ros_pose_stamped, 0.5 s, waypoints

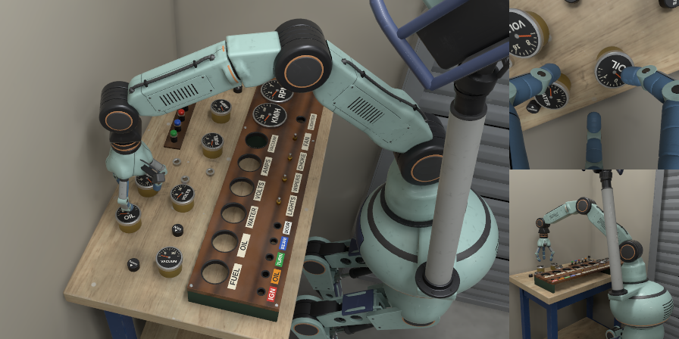R 553 180 96, -1 0 -100, 84 54 -1, 69, tips 0 -48 146, 35 20 146, -35 20 146. Camera 172 896 1084, 11 -65 -75, -97 -22 5
pose: {position: {x: 0.5528, y: 0.1795, z: 0.0958}, orientation: {x: -0.479, y: -0.878, z: 0.002, w: 0.002}}
gripper: {position: 0.0694}
thumb: {thumb_x: 0.0000, thumb_y: -0.0477, thumb_z: 0.1462}
index: {index_x: 0.0349, index_y: 0.0201, index_z: 0.1461}
middle: {middle_x: -0.0349, middle_y: 0.0200, middle_z: 0.1461}

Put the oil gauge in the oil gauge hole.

pose: {position: {x: 0.5654, y: 0.2051, z: 0.0708}, orientation: {x: -0.513, y: -0.858, z: 0.000, w: -0.002}}
gripper: {position: 0.0731}
thumb: {thumb_x: 0.0000, thumb_y: -0.0447, thumb_z: 0.1462}
index: {index_x: 0.0389, index_y: 0.0221, index_z: 0.1461}
middle: {middle_x: -0.0389, middle_y: 0.0220, middle_z: 0.1461}
